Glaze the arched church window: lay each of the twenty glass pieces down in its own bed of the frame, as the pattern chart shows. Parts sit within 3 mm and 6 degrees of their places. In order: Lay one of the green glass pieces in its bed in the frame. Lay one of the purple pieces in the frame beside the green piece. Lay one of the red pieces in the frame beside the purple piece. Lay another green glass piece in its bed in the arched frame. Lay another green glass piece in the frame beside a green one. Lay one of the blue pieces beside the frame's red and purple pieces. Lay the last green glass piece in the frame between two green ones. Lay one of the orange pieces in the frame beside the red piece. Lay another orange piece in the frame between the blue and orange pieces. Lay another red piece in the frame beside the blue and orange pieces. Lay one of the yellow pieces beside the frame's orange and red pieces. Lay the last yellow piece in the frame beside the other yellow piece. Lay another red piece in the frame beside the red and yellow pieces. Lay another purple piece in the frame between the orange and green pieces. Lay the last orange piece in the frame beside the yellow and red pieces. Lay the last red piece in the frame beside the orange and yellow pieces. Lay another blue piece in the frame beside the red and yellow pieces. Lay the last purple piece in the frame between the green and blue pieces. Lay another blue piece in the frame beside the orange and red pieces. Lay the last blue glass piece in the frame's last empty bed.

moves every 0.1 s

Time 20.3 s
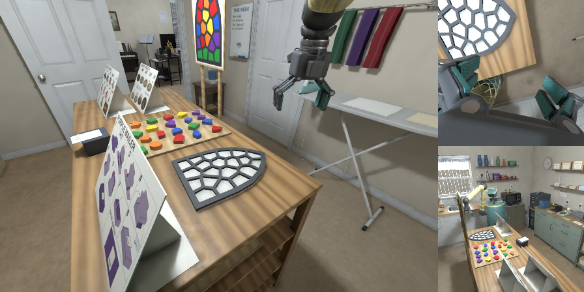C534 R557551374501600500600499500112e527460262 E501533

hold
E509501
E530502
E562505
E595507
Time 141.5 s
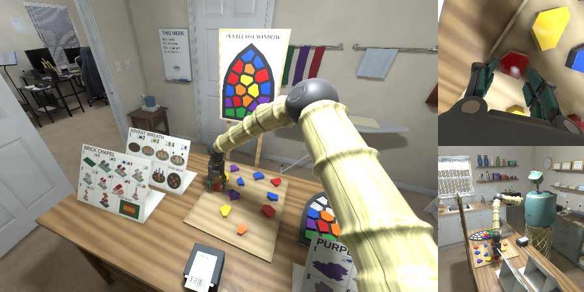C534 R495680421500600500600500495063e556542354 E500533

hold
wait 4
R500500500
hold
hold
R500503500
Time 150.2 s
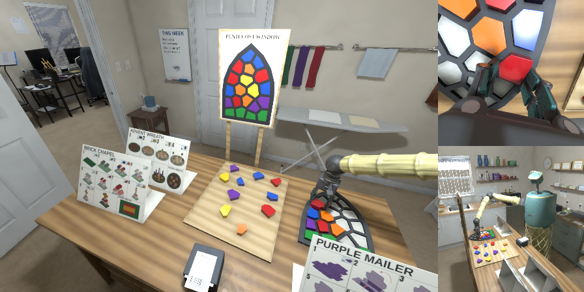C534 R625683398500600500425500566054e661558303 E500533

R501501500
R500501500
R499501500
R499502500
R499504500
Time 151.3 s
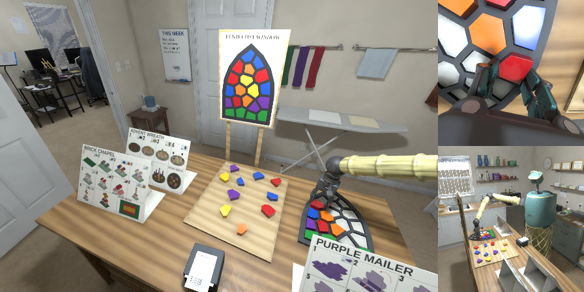C534 R625685398498600500425499566054e661559304 E500533

R499497499
R499494499
R499493499
hold
R499498500
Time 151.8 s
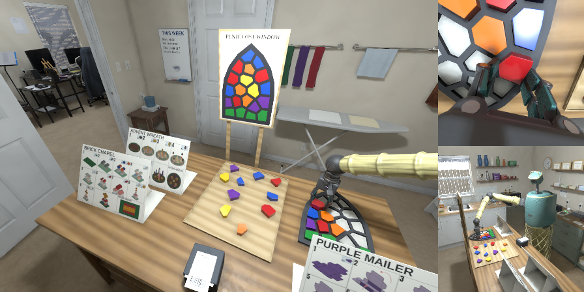C534 R625683398500600500425500566054e660557304 E500533

hold
hold
hold
hold
R499499499503501498500
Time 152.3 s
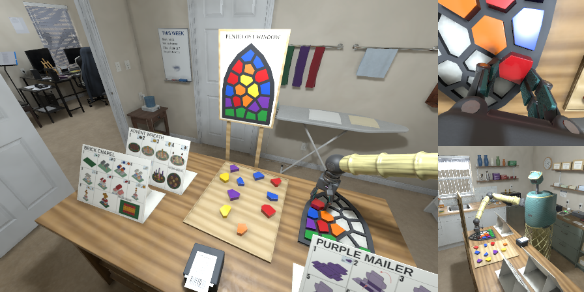C534 R625683398500600500425500566054e660557304 E500533

R499499499505501496500e502497496
R499499499506501495500
R499498499506501495500
R498499499
R499500499501500499500
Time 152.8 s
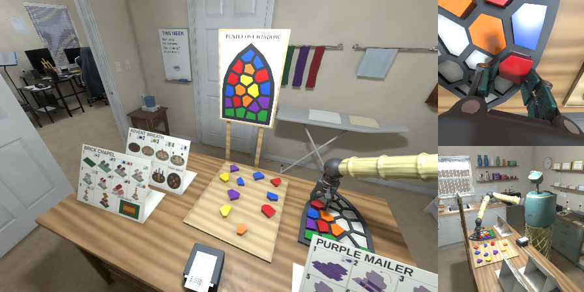C534 R625683397508599509426499567054e661555302 E500533

hold
hold
R499501500
R499503500
R499505500
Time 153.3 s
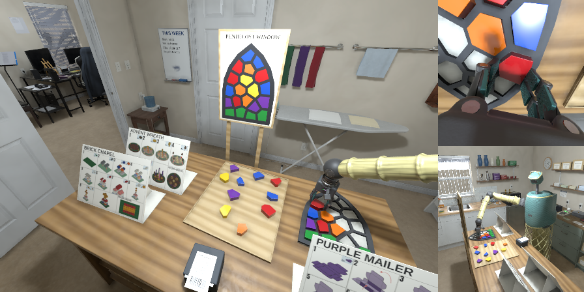C534 R625684397508599509426499567054e660555303 E500533

R499504500
R499502499
hold
hold
R500501499499500500510
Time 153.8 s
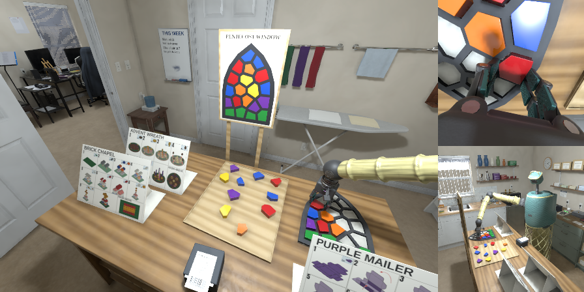C534 R625685397508599510426499567054e660555303 E500533

R500501499499500500506
hold
hold
hold
hold
R499499500
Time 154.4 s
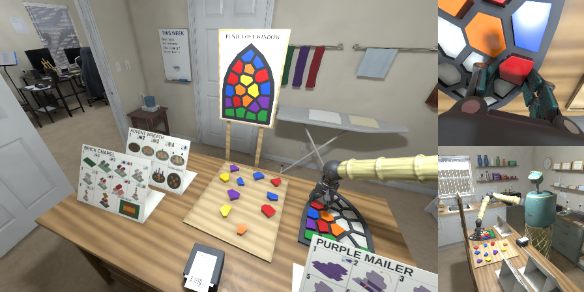C534 R625685397508599509426500567060e660556303 E500533

hold
R499496500
R499492500
R496485500500501501500
R492479499498502502500e502494494
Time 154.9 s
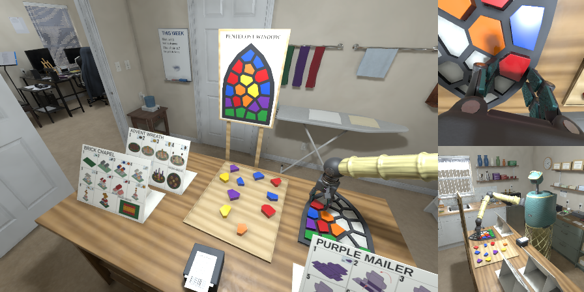C534 R624681397507599509427499568060e660554302 E500533

R481478498496506504504e499494499
R467482496494512506500e493492507
R454486496494518505500e486490516
R445490496496524503500e480486521
R442494494499528501500e477485523
